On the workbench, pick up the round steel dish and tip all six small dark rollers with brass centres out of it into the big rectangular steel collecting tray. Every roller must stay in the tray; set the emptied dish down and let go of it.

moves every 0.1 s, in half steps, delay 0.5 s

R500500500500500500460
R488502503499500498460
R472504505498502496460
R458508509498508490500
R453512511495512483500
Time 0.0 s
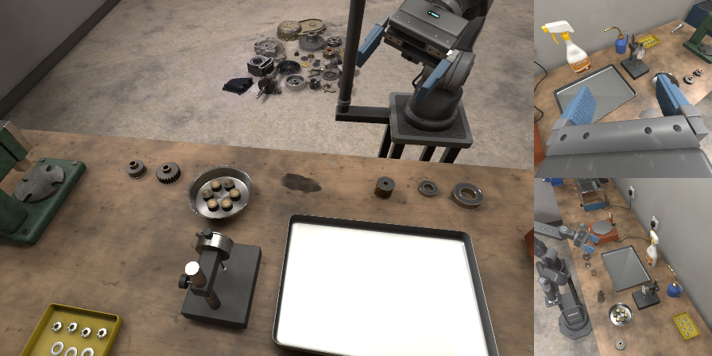C552 R536576352435536433424481562094

R453518511492516475460
R457522511490520472460
R460524512492522471460
R462526512490522472461
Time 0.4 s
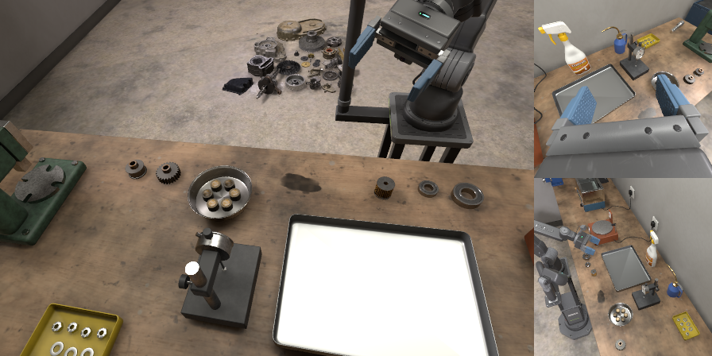C552 R533577353436537433425483563091

R463528509490522472500
R463528509491522473500
R465530510491524473500
R465530510491524473500
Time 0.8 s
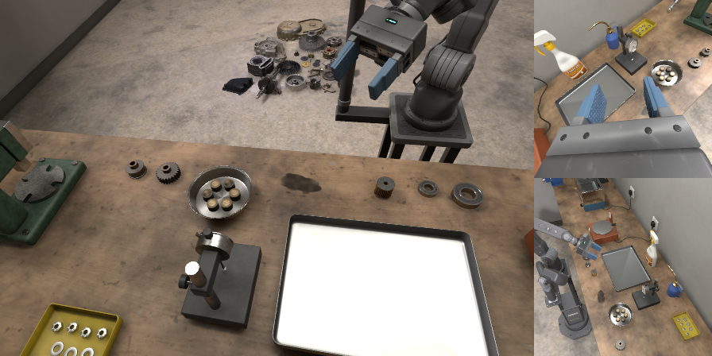C552 R523581355435546439431500573055

R467530509491524473500
R467532509489526474500
R469534509490526476500
R471534508492526475500
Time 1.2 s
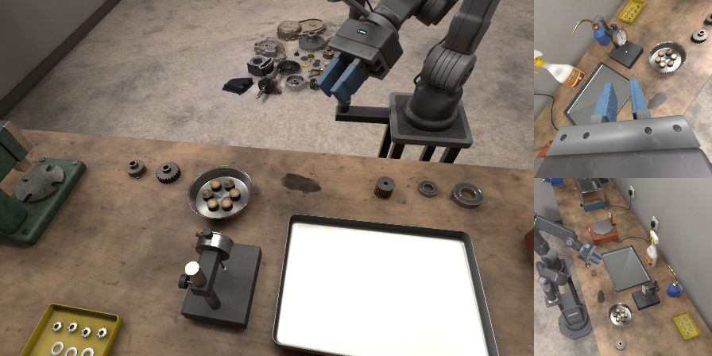C552 R515587357436555446445518582020

R471534508492526475500
R471534508491526478500
R473534507491528478500
R473536509493528477500
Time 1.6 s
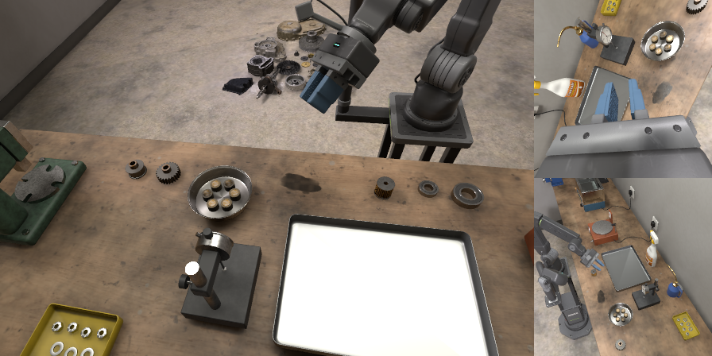C552 R508594359439563453466533588020

R473536507493528477500
R474536506492528480500
R474536506492528480500
R474536506493528479500
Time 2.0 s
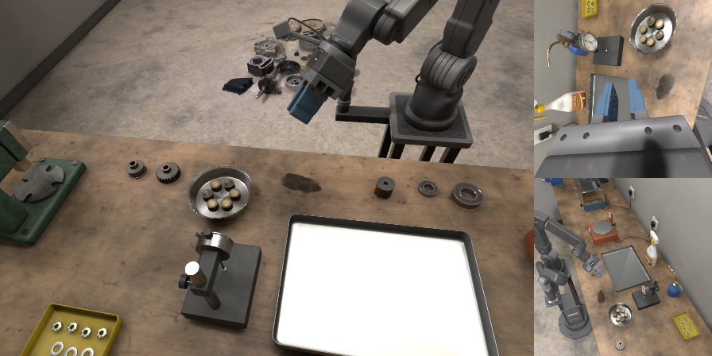C552 R502601360442571460490543590020

R474536506493530479500
R477536507492530482500
R479536507492530482500
R478536505494530481500
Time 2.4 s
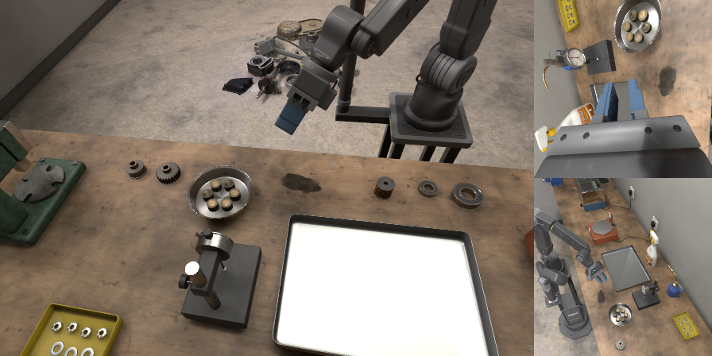C552 R496609362447578467516548586020

R478538505494532481500
R478538505494532481500
R478536505495532483500
R480536504495530483500
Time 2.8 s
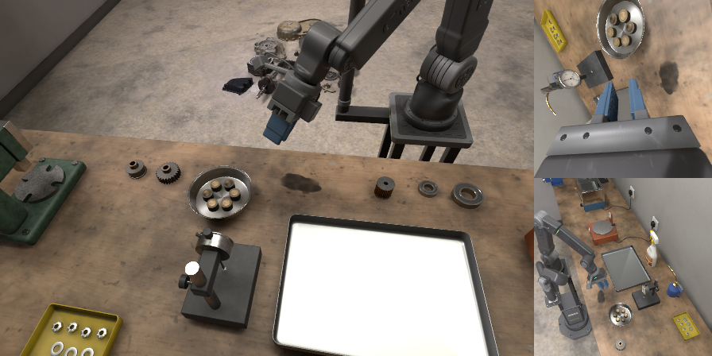C552 R491617363453584474542548577020

R480540504495530483500
R478544505496532484500
R476548504496528486500
R473554503498520490500
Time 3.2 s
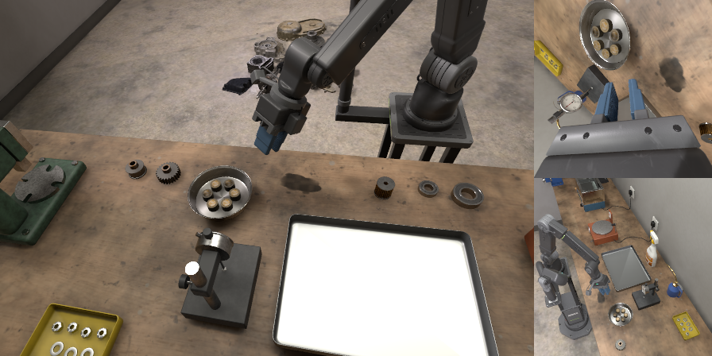C552 R486625364460589480565543563020

R476550499498512494500
R484536498
R493520499
R497508499
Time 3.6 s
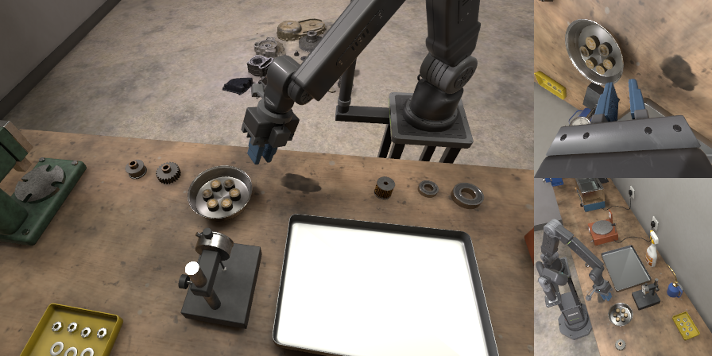C552 R482634365467593485582536544020

hold
R500500500
hold
R496508500
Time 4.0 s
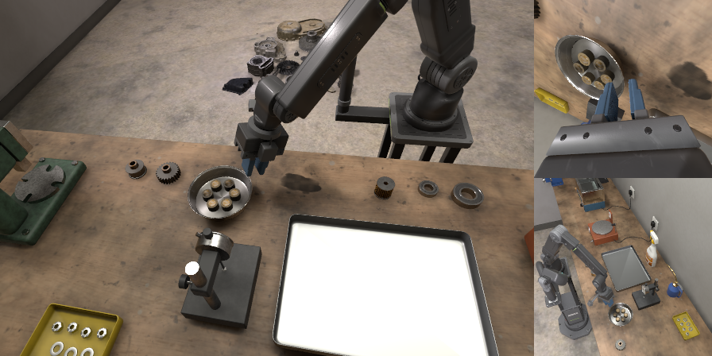C552 R477643365469594487587533537020

R490520498
R487534495
R484544494
R484544494
R487536495
R491526495
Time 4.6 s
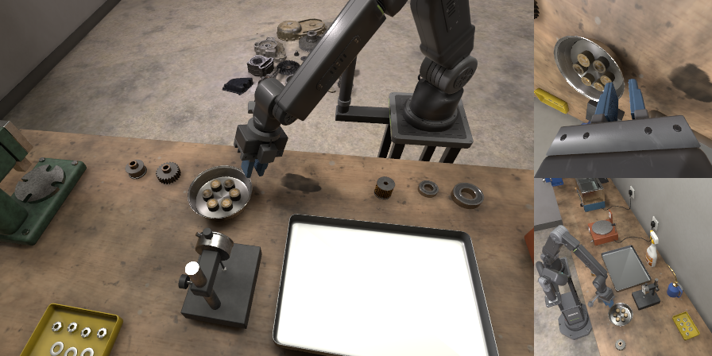C552 R477644365469594486586534538020

R495516498
R497508499
hold
hold
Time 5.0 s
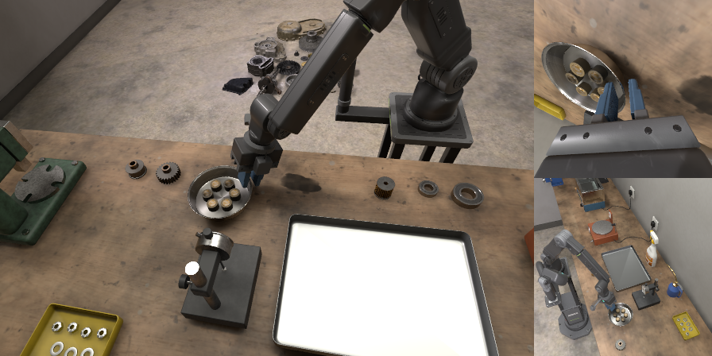C552 R474652364469594487586533538020

R500500500502500499480
hold
hold
hold
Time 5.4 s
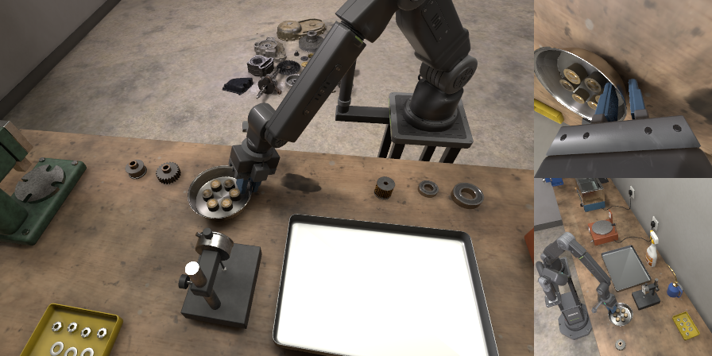C552 R472656363469594487586534538020

hold
hold
hold
R500490500
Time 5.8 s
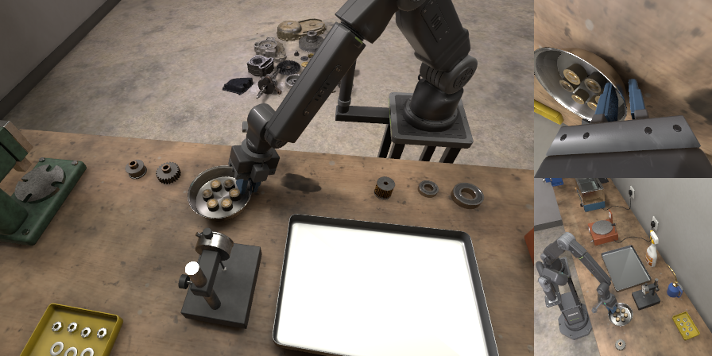C552 R472656363469594487586533538018

R500474500
R503448497497498503500
R507424491495496509500
R521418487496488510500
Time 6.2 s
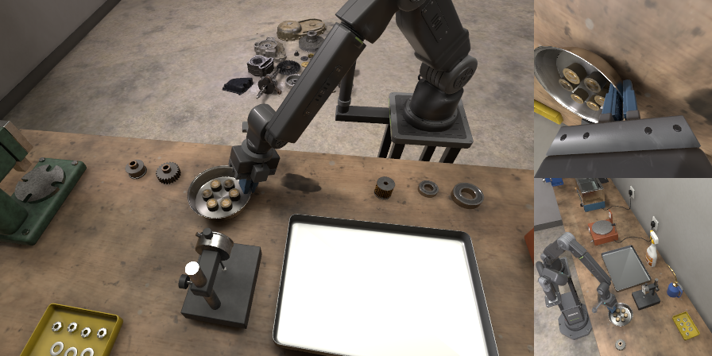C552 R472656363469594487586533538006

R532430482494476511500
R538452482495466509500
R538470482496464506500
R536484483497464503500
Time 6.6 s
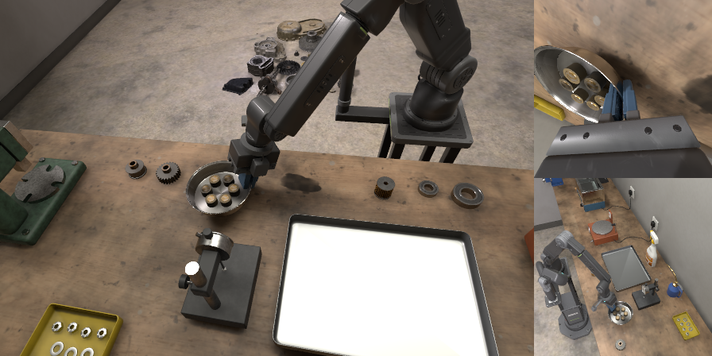C552 R473650363470594487586533538006

R534490482499462503500
R534492482499462503500
R533494480498462501500
R533496480498464501500
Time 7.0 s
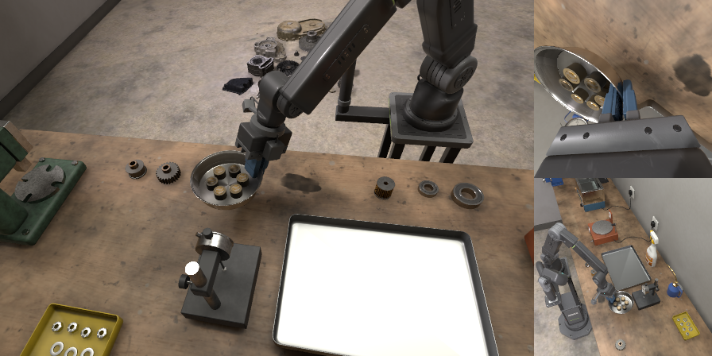C552 R480637359468592478575539553006

R532496478498464501500
R530496479503464503500
R528494478508464503500
R524494479511466506500
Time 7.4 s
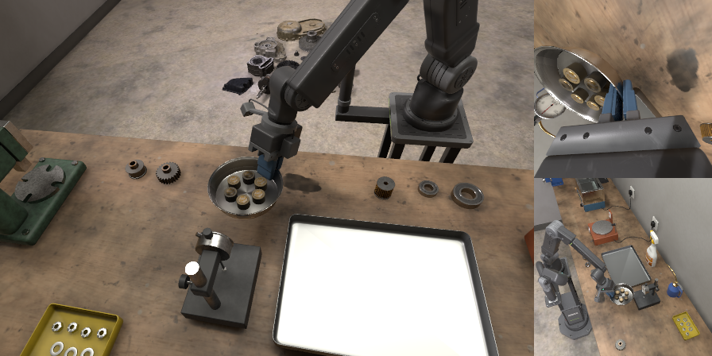C552 R488636355475592469558540572006

R523492482515468509500
R521492483515470511500
R520492481516472513500
R521492478517472515500
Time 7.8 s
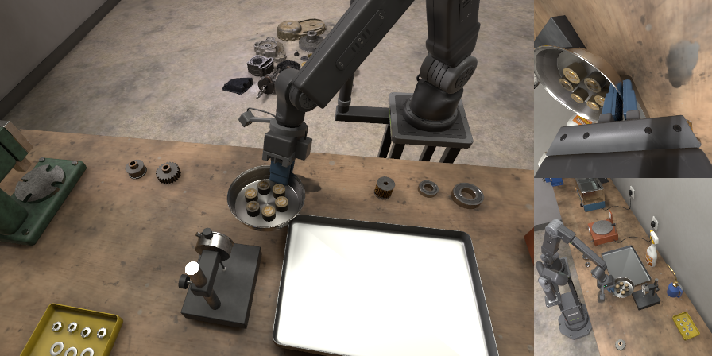C552 R494635351484593466536538585006

R522492476516472517500
R526496474513476516500
R532500472512480514500
R532504474508486510500
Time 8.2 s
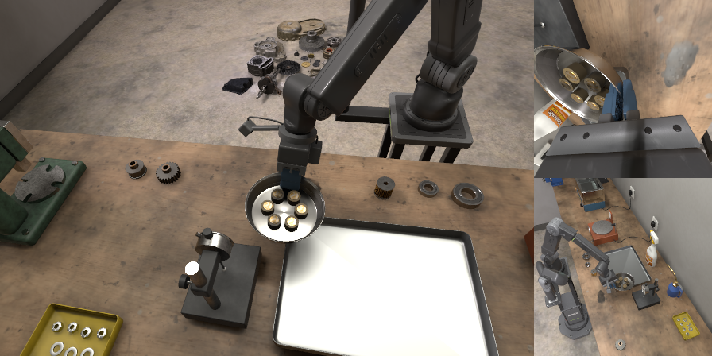C552 R499634347485595474512528595006

R528506478502492506500
R518504486
hold
hold
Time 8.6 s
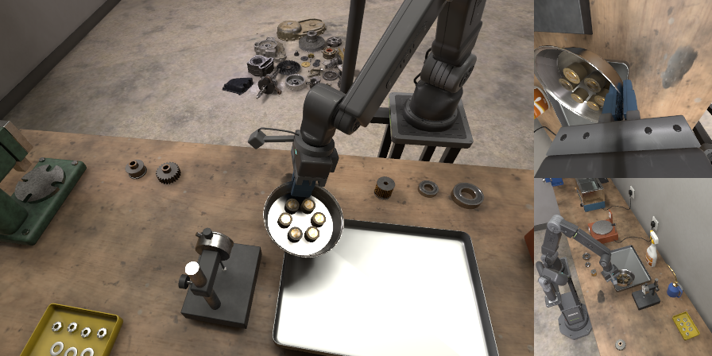C552 R504634342478596484491515599006

hold
R502494499502500506500
R502490499507500512500
R506486498512500519500
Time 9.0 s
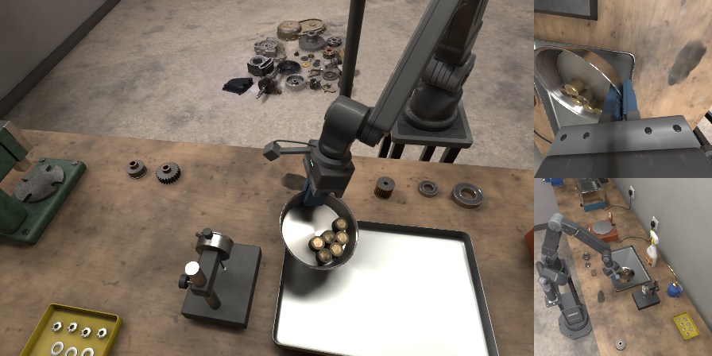C552 R509635338475596486486511598006

R508484494517500525500
R511482491519500529500
R511484489519500531500
R513486490519500531500
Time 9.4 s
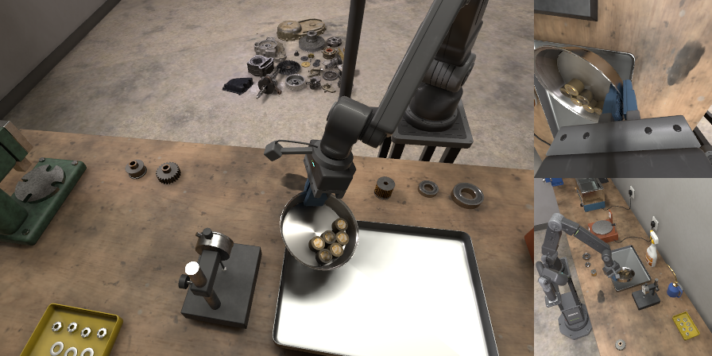C552 R509635338473595488486508599006

R516486487519500531500
R518486486519500531500
R520488485519500531500
R522488484519500531500
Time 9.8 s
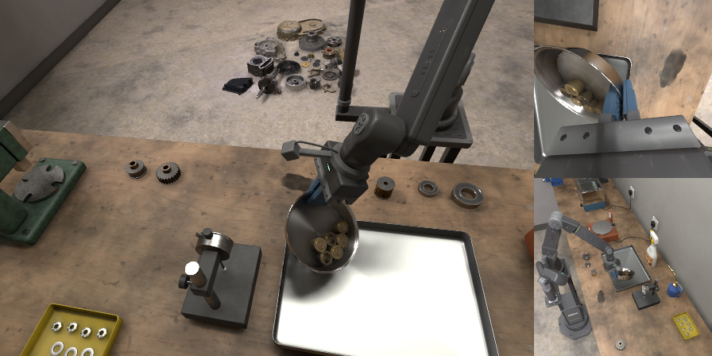C552 R511632337455589502486491599006

R523488482519500531500
R525488481521498530500
R525488481521498530500
R525486481519500529500
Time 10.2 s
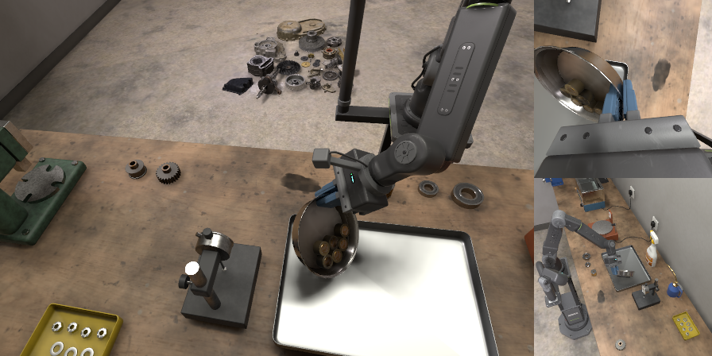C552 R514630334436575515491472596006

R525484481519500529500
R525486483518500527500
R524488484516500524500
R522490484514500522500
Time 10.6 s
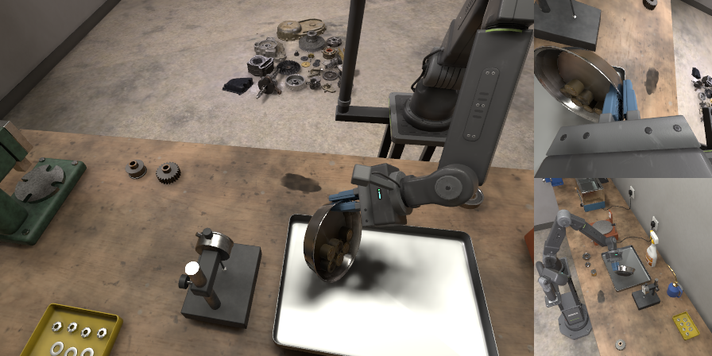C552 R519628330421555526498456590006

R520490485514500522500
R522492484514500522500
R522494484516500522500
R522496484516500522500
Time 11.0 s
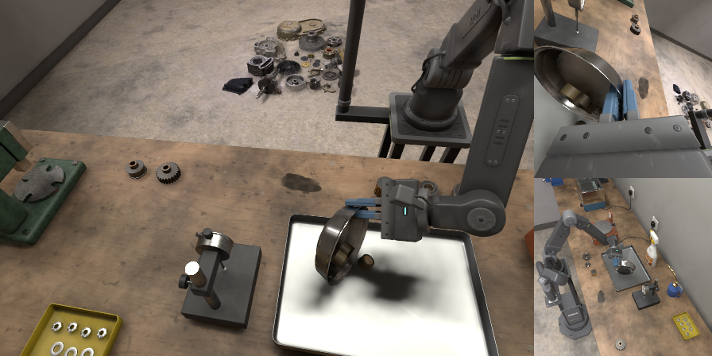C552 R524625327412534532509444583006

R520498485513500521500
R515500489511500517500
R510500494507500512500
R505500496
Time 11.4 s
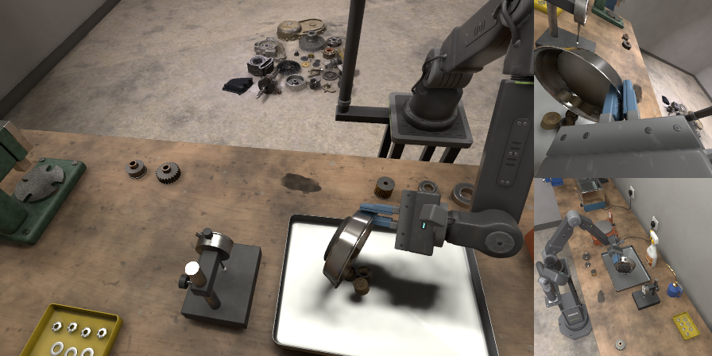C552 R529623323408516535518438576006

R501498497501500502500
hold
R498500501501500502500
hold
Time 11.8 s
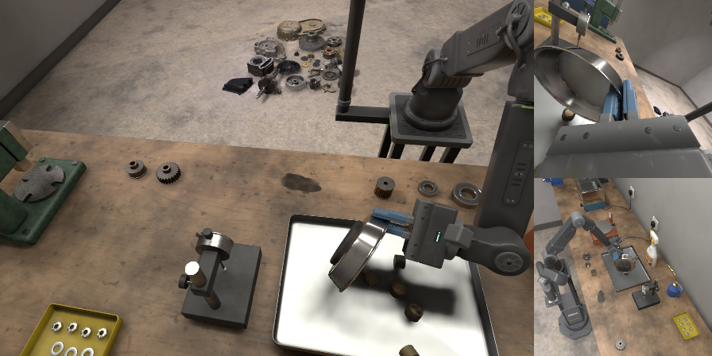C552 R533623321407500536527433570006

hold
R501498502
hold
R500498500
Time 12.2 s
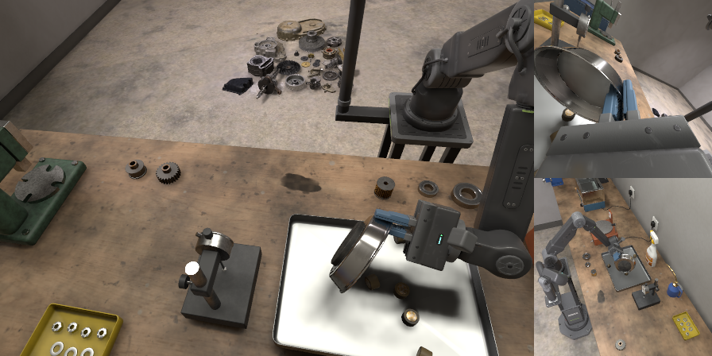C552 R533623320407499536527433569006

R490490506497500497500
R476482516492502492500
R461476527488506486500
R456476534483510479500
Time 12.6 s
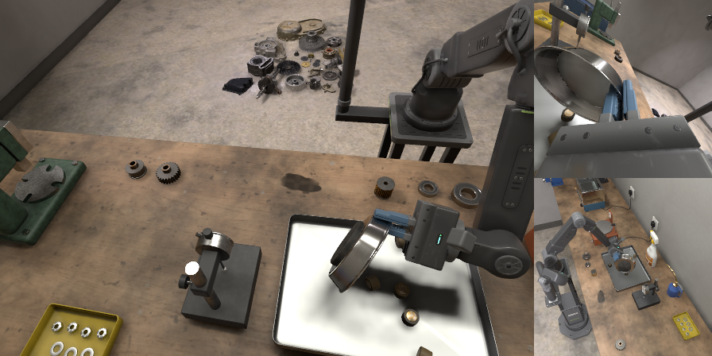C552 R533623320407498536528433569006

R454480536479514476500
R458486535477516477500
R462488533478518479500
R464490532478520479500
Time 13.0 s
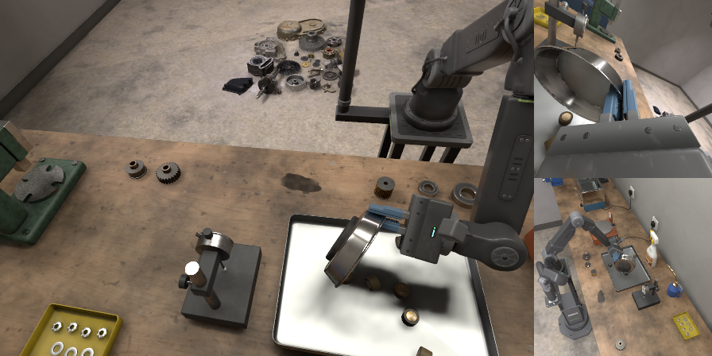C552 R530621323407504537525434571006

R465494530476522480500
R467498529475522482500
R467498531475522482500
R469500530476522484500
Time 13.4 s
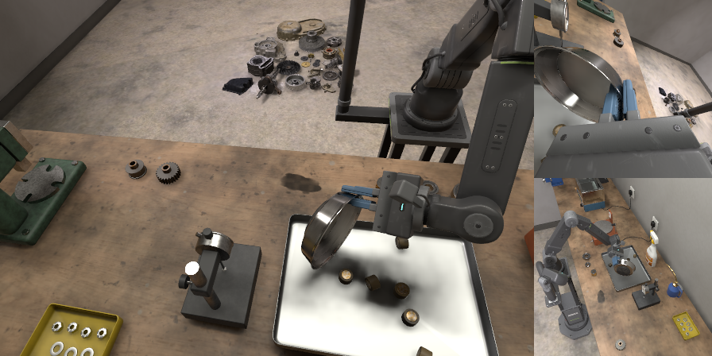C552 R520617330414526544522441578006

R468500528474522485500
R468502528474522485500
R468504528473522487500
R470506528473522487500
